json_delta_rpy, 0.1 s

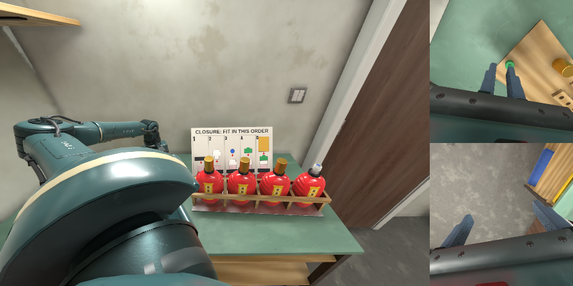R 377 -299 343, 0 0 -100, 0 100 0, 110. L 153 677 116, 0 0 -100, -100 6 0, 19. Base. Head 56 32. Camera 79 74 591, 47 70 -54, 83 -56 0

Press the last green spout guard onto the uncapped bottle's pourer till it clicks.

{"left": {"position": {"x": -7.7, "y": 7.6, "z": -9.6}}}
